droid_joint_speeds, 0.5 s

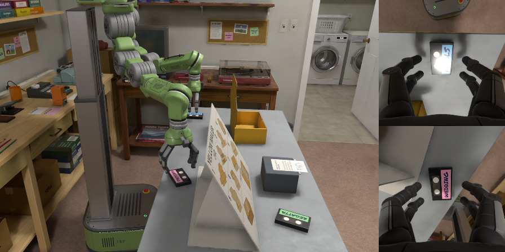R joints 66 27 47 21 39 -116 138, 306 -709 940, 0 0 -100, -97 -25 0, 80, tips 19 -48 147, 18 48 147, -18 48 147, -18 -48 147. L joints -41 0 58 48 50 -135 -11, 432 -111 940, 0 0 -100, 22 98 0, 80, tips 19 48 147, 18 -48 147, -18 -48 147, -18 48 147. Torso joints 780. Base. Camera 234 -1693 1522, 10 91 -40, 99 -11 1

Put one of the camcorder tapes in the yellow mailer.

[0.00, 0.03, -0.21, 0.01, -0.12, 0.23, -0.14, 0.55, 0.000, 0.010, 0.000, 0.000, -0.011, 0.000, 0.000, -0.011, 0.000, 0.000, 0.012, 0.000, -0.01, 0.02, -0.20, 0.03, -0.17, 0.25, -0.16, 0.46, 0.000, -0.005, 0.000, 0.000, 0.010, 0.000, 0.000, 0.010, 0.000, 0.000, -0.010, 0.000, 0.000, 0.000, 0.000, 0.000]
